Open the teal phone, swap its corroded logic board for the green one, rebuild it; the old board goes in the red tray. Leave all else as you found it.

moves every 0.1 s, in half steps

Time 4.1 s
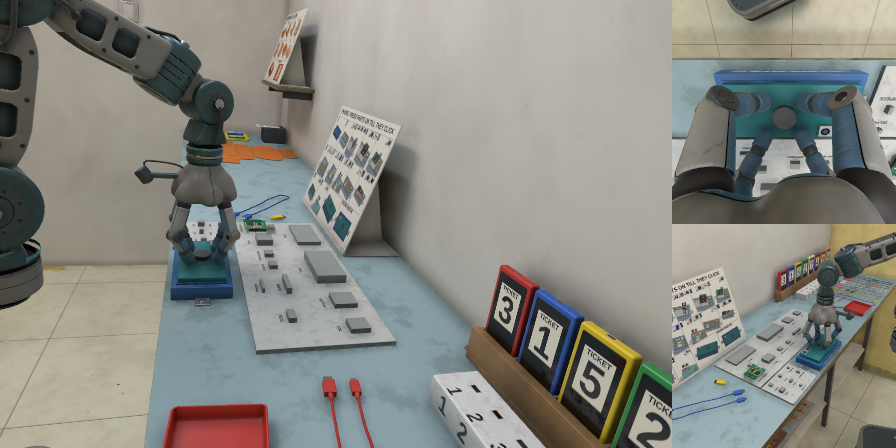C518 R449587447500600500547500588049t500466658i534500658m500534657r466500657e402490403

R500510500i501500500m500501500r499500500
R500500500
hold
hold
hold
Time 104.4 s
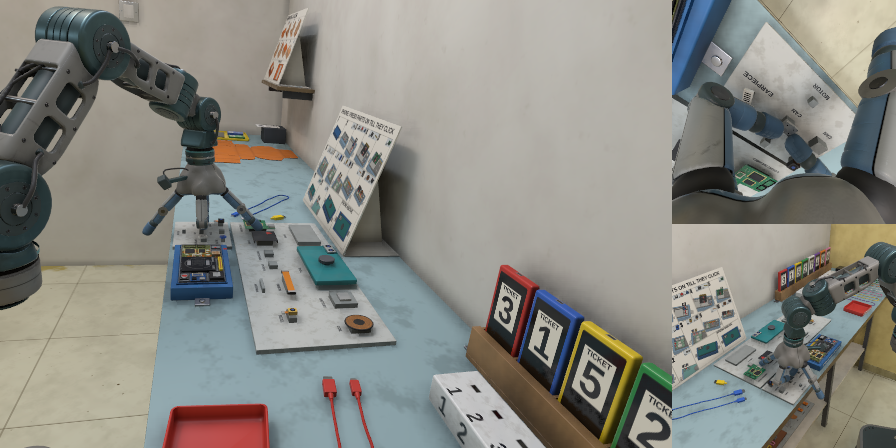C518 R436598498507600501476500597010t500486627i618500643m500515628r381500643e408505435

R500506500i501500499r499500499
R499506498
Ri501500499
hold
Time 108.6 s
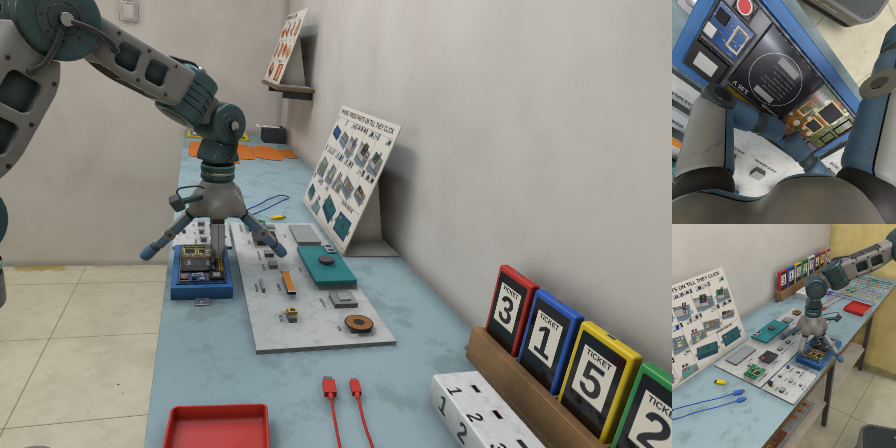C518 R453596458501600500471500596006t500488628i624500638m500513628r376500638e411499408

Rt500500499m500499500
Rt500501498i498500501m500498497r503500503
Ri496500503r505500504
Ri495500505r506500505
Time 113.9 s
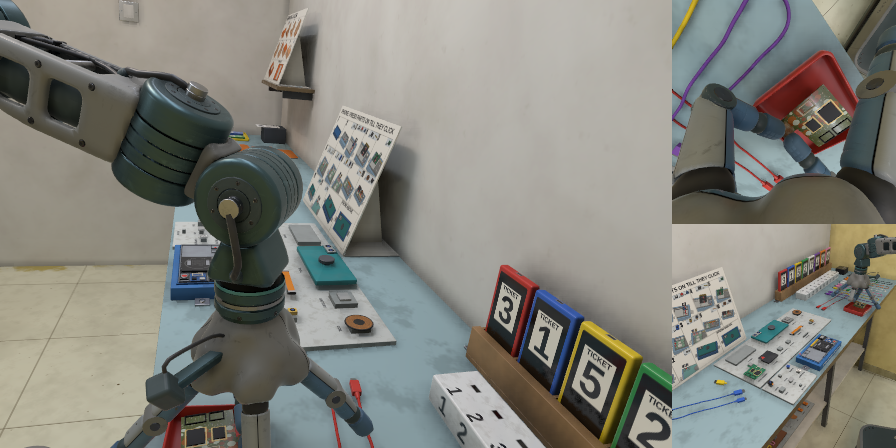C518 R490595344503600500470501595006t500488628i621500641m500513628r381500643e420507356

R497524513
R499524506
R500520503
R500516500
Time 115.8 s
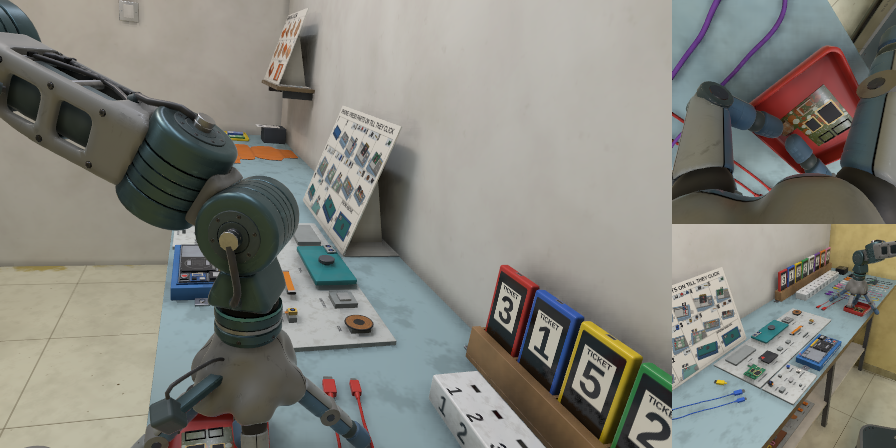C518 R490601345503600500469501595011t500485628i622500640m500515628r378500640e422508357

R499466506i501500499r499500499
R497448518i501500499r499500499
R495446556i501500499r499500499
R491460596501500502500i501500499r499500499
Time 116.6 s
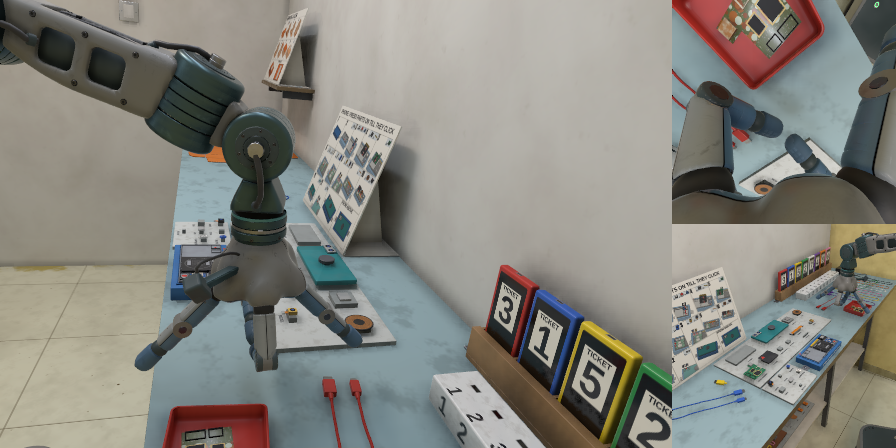C518 R486589373503600501469500595011t500485628i624500639m500515628r376500639e416500371

R488500632500500503500e502500553
R487500631
R488500630
R488500632501500502500
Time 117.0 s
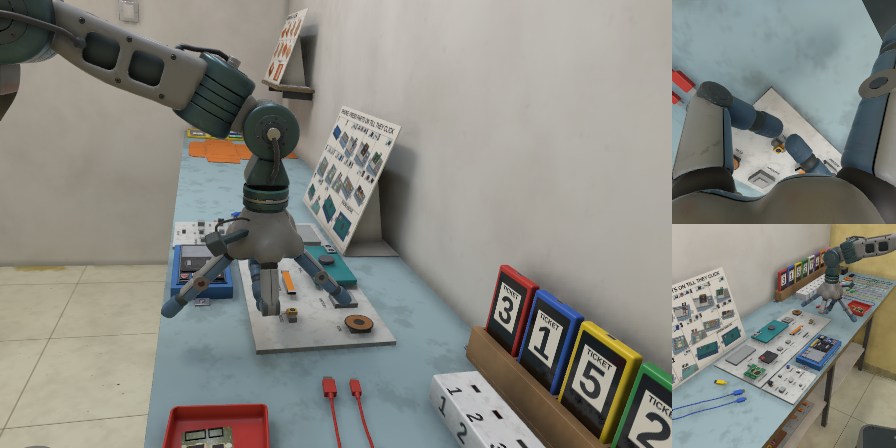C518 R483589405502600500470501595011t500485628i624500639m500515628r376500638e417500383

R488500632
R487500631
R487500631
R487500631
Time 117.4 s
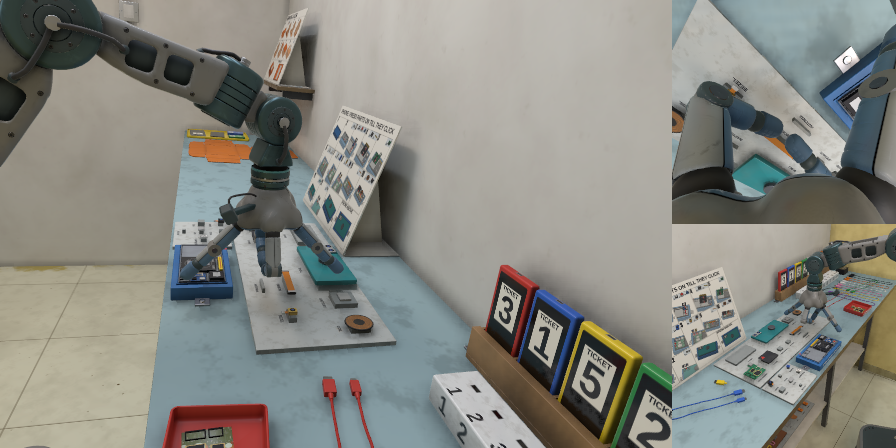C518 R480589429502600500470500595011t500485628i624500639m500515628r376500638e420501398

R487500631501502502500
R487500631
R488500630e520528580
R489500631e518534581
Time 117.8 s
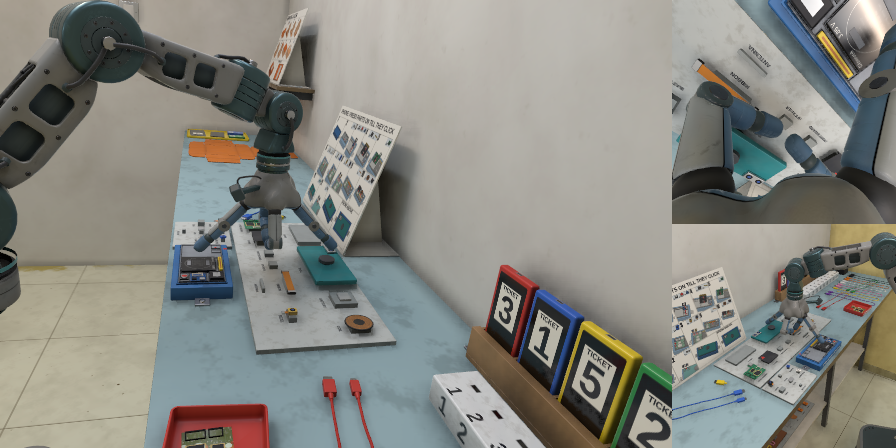C518 R477589461501600500471500596011t500485628i624500639m500515628r376500638e424505415

R487500631
R488502632500500500500
R488502632
R488502630
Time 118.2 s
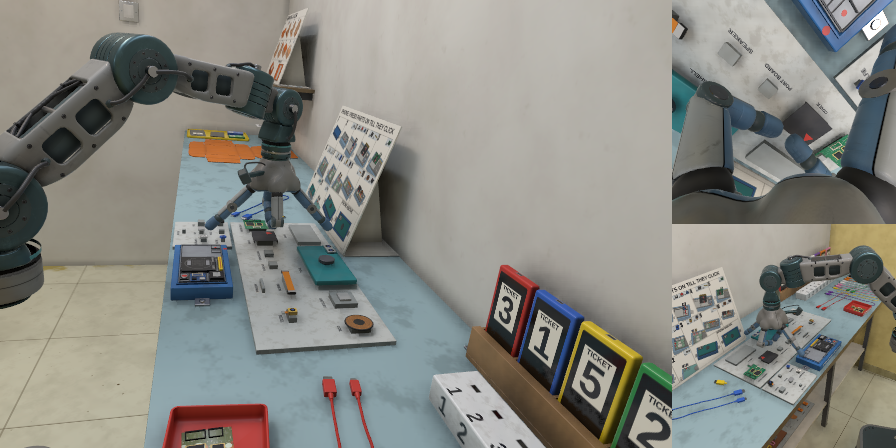C518 R474589489500600499471501596011t500485628i624500638m500515628r376500638e427513436

R486502618
R489508603500500500500
R494516570
R496520539
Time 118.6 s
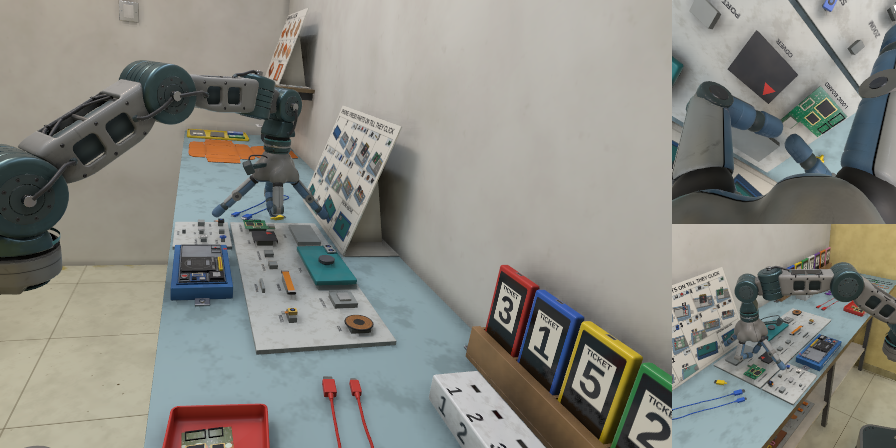C518 R471591511499600499471501596011t500485628i624500638m500515628r376500638e428522454

R500512516
hold
R500502500
hold
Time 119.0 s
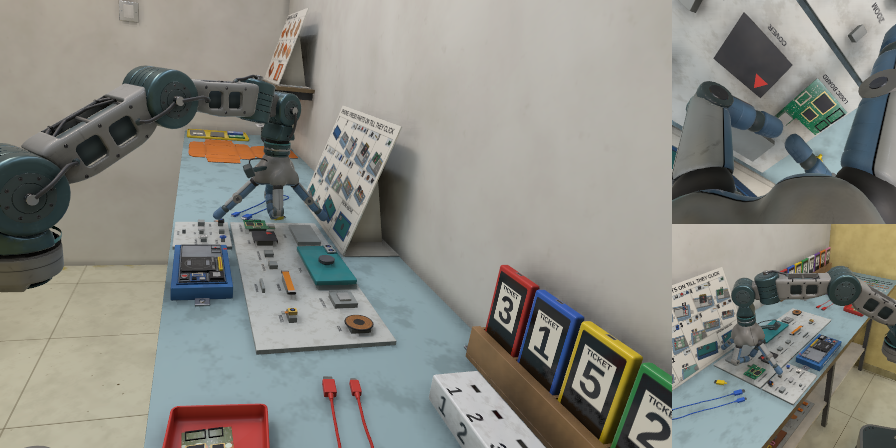C518 R471593513500600499471501596011t500485628i624500638m500515628r376500638e428523456

hold
R500510500
R499520498
R499522498
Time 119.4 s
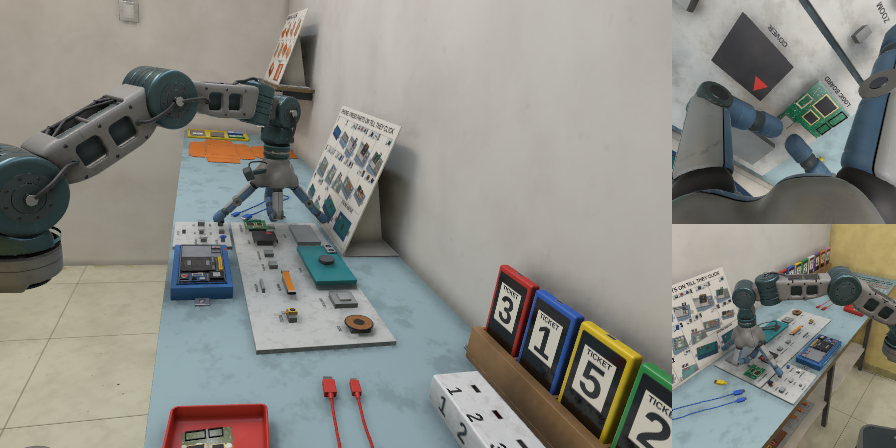C518 R471595512500600499471501596011t500485628i624500638m500515628r376500638e428523456

R500518500
R502514499
R502510499
R500506500
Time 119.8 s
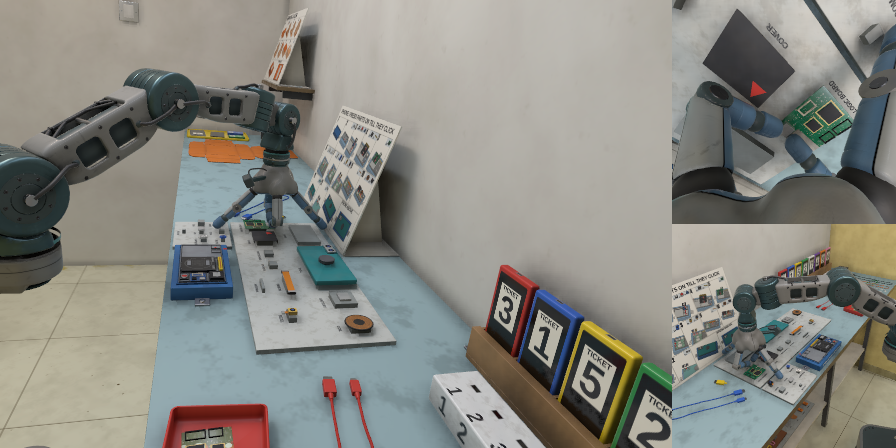C518 R471598512500600499471501596011t500485628i624500638m500515628r376500638e428524456

R500504500
R500502500
hold
Rt500505500m500495500
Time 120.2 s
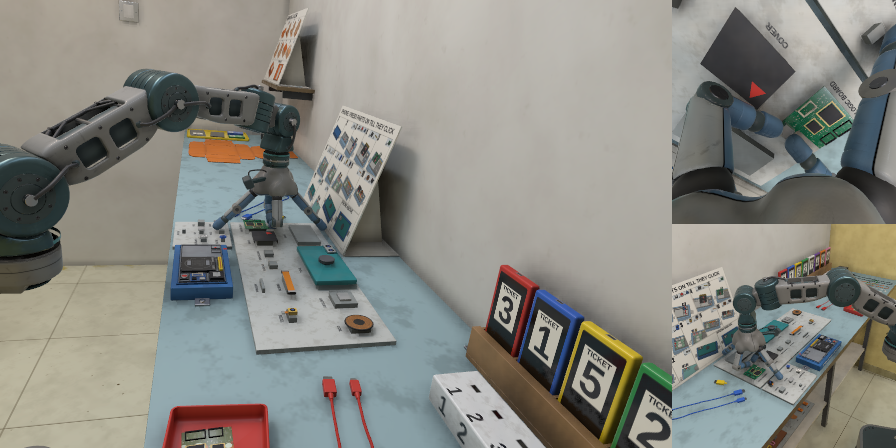C518 R471599512500600499471501596011t500485628i624500638m500515628r376500638e428524456

hold
Rt500505500m500495500
Rt500501498m500499498
Ri499500501m500498497r501500501
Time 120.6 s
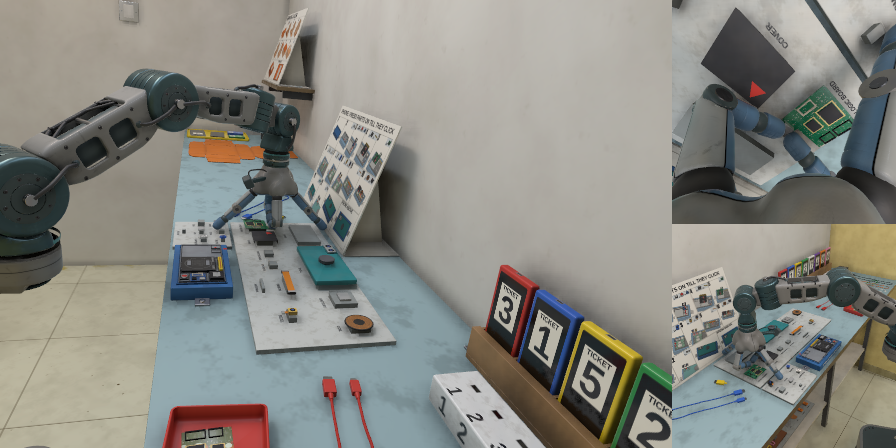C518 R471599512500600499471501596005t500488629i624500639m500513629r376500638e428524456

Ri497500502r503500502
Ri497500503r503500503
Ri497500503r503500503
Ri495500504r505500504
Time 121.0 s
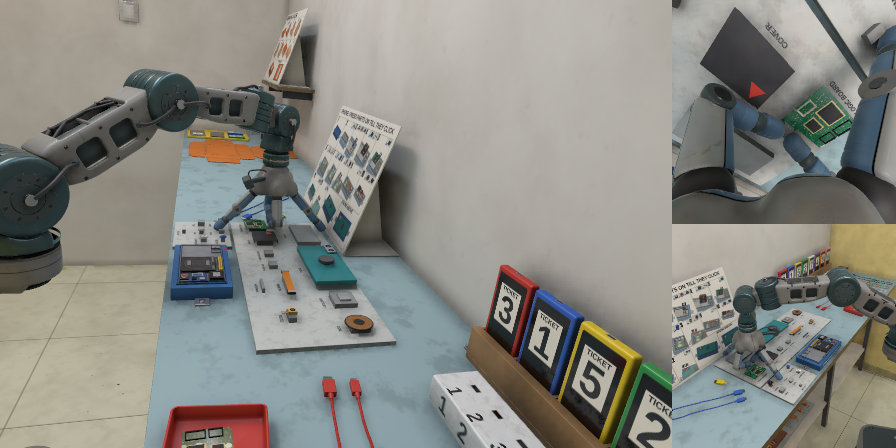C518 R471599512500600499471501596006t500488628i621500641m500512628r379500641e428524456

Ri497500502r503500502
R500498500
Ri497500502r503500502
R500498500
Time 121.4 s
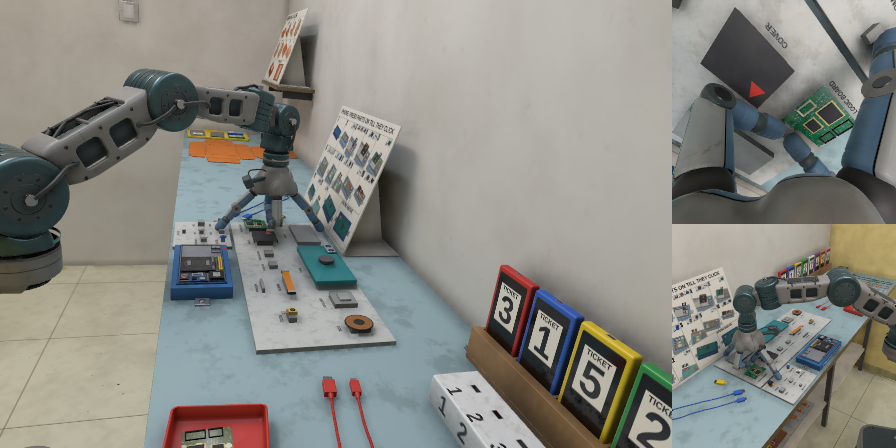C518 R471598512500600499471501596006t500488628i618500643m500513628r382500643e428524456

R500496500
R500496500
R500494500
R500490500
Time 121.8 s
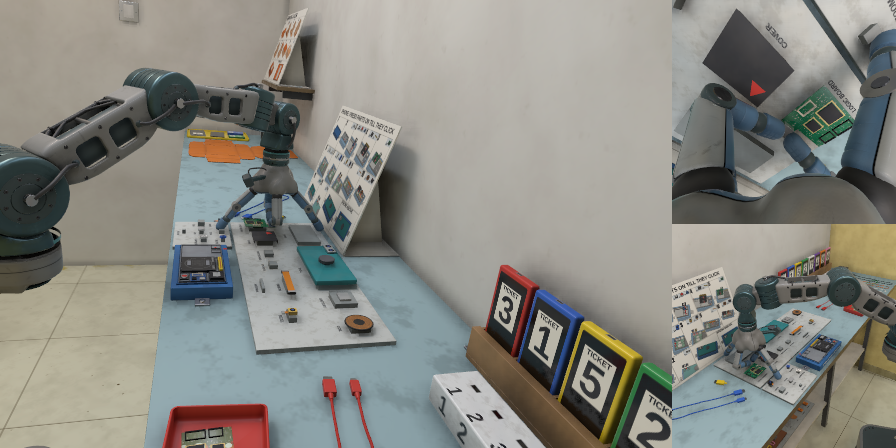C518 R471597512500600499471501596006t500488628i616500644m500513628r384500644e428524456

R500482500
R500480500
R500486500
hold
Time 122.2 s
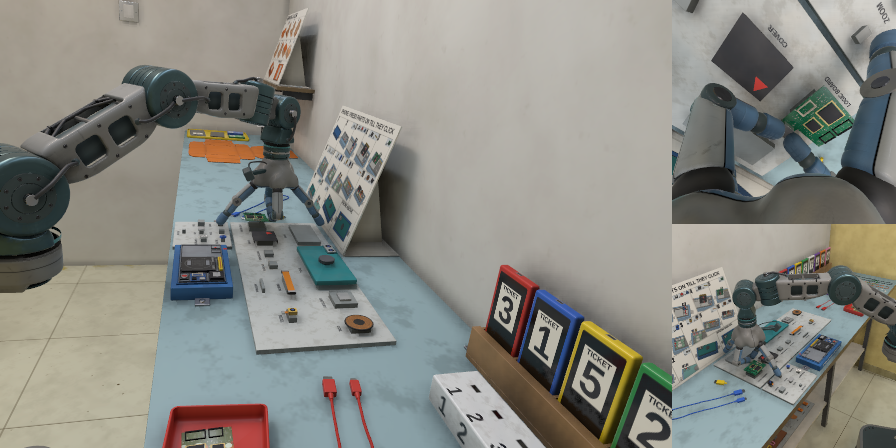C518 R471594512500600500471500596006t500488628i616500644m500513628r384500644e428523455

R500500500
hold
R499498498
R497490490i499500501r501500501
R491482476i498500502e493484470
R482482447r502500501
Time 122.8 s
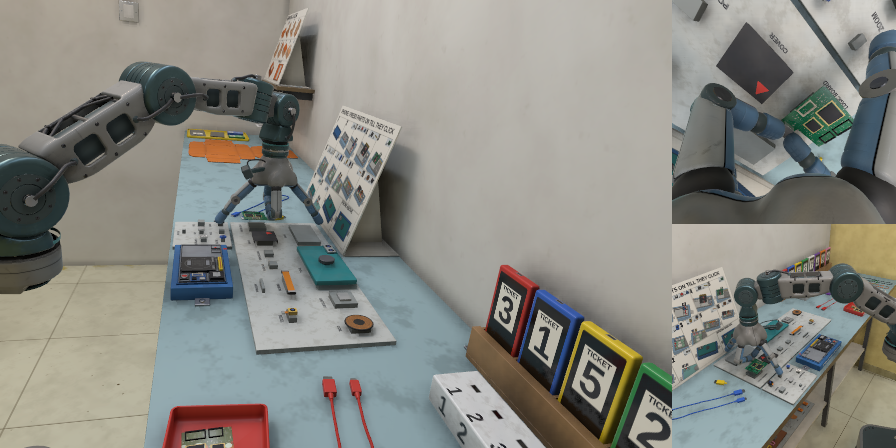C518 R471592510500600500471500596006t500488628i615500645m500513628r385500645e427521453

R472488419502500499500
R463492396t500501500r501500501
R458496384
R457500380
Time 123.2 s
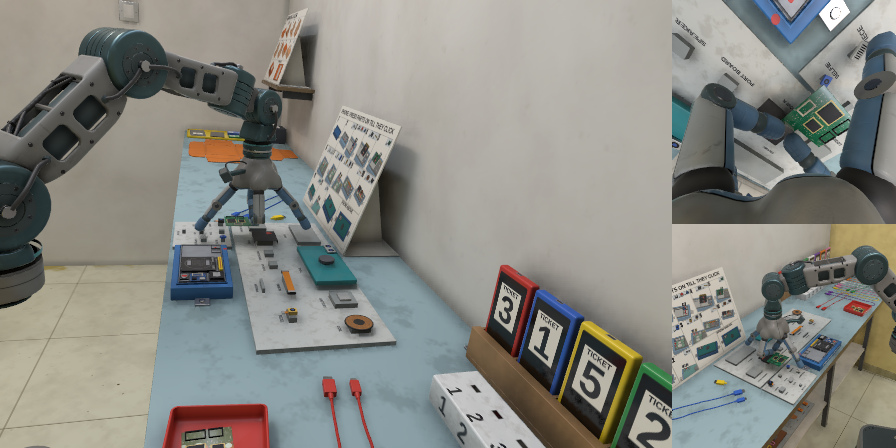C518 R464591490502600501471500596006t500488628i614500646m500512628r386500646e421509433

R457500380500500500500
R457498385
R461500397
R472506422498502501500
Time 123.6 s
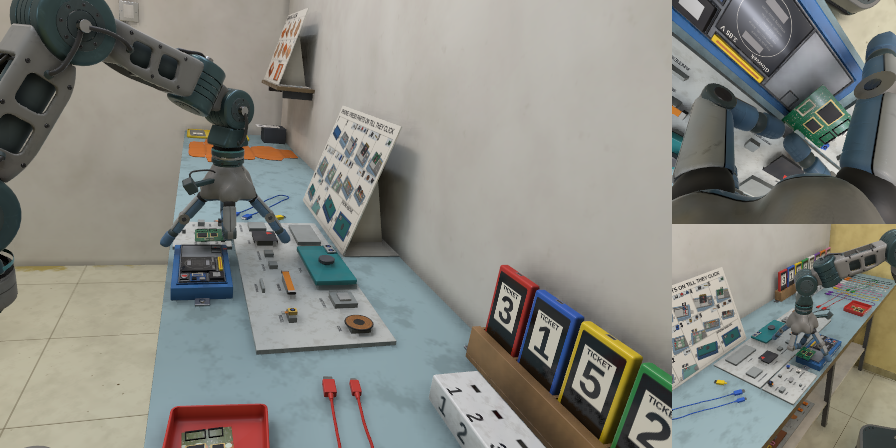C518 R455591465503600501471500596006t500488628i614500646m500512628r386500646e412499412

R482510447
R491516474498500501500
R498518491
R500516500
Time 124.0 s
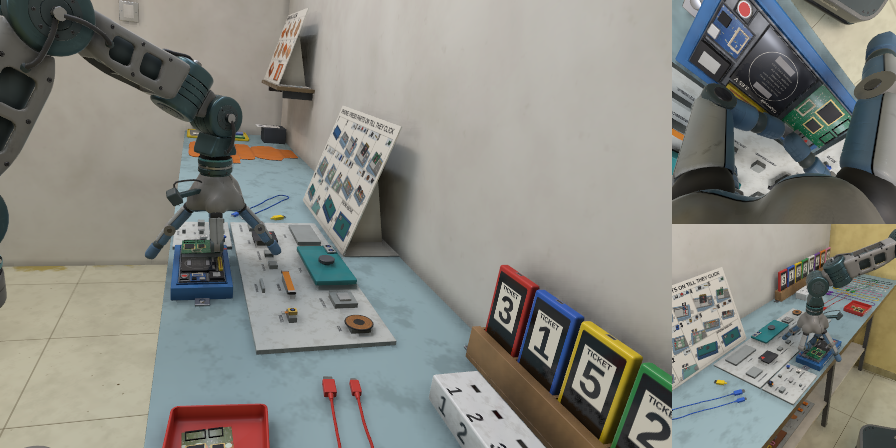C518 R453594458503600501472500596006t500488628i614500646m500512628r386500646e410497407

R500512500
R500508500
R500506500
R502502499
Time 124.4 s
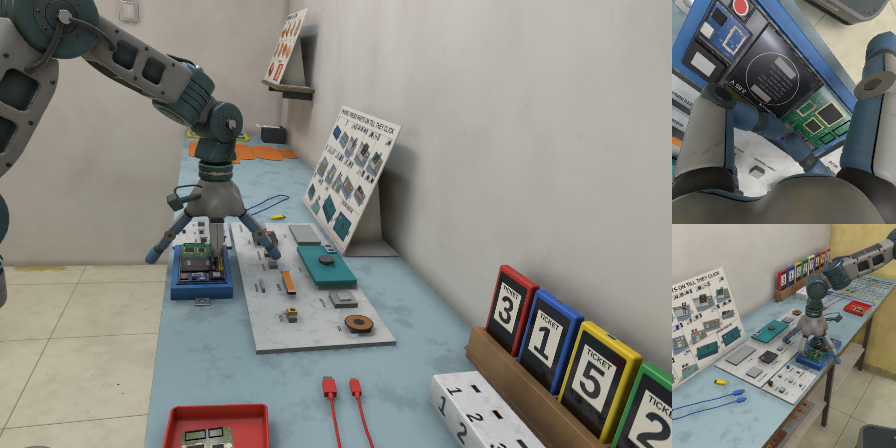C518 R453596458502600501472500596006t500488628i614500646m500512628r386500646e411498408

R503500497
hold
R504500499
R505500496
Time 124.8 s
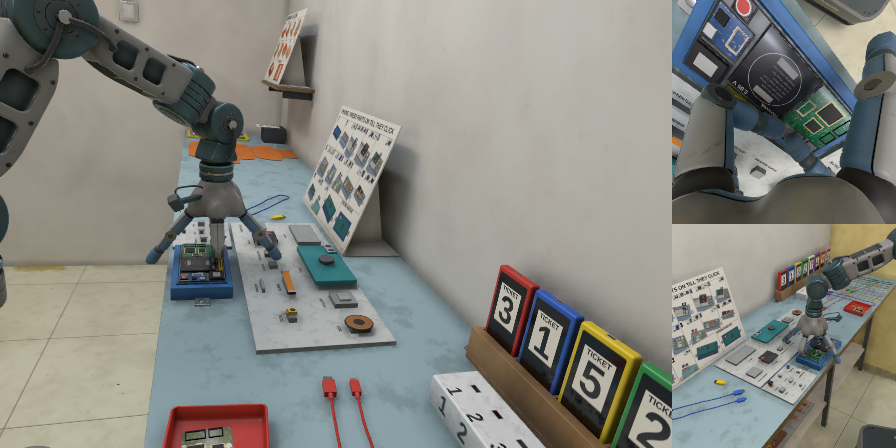C518 R453596458502600501472500596006t500488628i614500646m500513628r386500646e411498408

hold
R502502499t500501499
hold
hold
